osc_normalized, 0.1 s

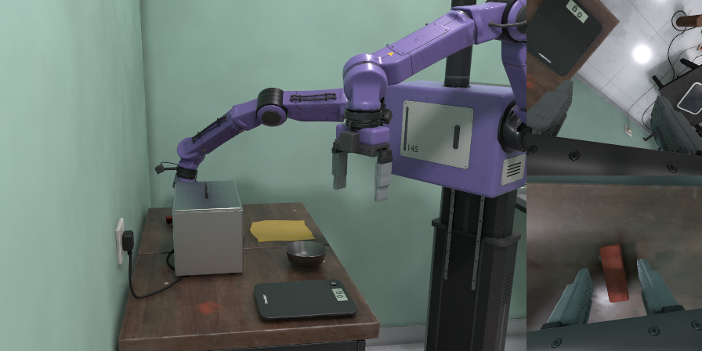R 438 -742 33, 24 -9 -97, -34 -94 0, 54. L 524 100 322, 0 0 -100, 0 100 0, 94. Base. Camera 1327 778 622, -62 -74 -26, -77 64 0

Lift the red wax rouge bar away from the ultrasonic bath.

[-0.001, 0.000, -0.007, 0.002, -0.003, -0.004, -0.15, 0.000, 0.000, 0.000, 0.000, 0.000, 0.000, -1.00, 0.000, 0.000, 0.000]
